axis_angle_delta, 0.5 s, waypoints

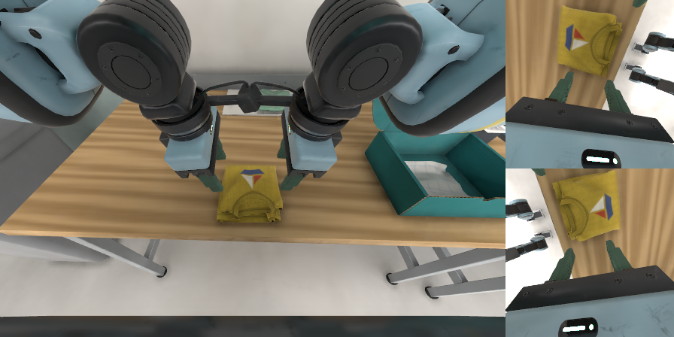R 433 -61 150, 18 12 -98, 98 1 18, 59. L 432 65 148, 16 -13 -98, -99 -1 -16, 59. Base. Head 0 50. Camera 222 0 401, 64 0 -77, 0 -100 0

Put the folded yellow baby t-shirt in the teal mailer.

right position: -2.6 0.9 -9.7; rotation: -0.96 0.19 -0.22 1.8; gripper: 6.2
left position: -2.3 -0.1 -9.5; rotation: 0.97 0.23 0.04 2.4
base: 0.0 0.0 0.0
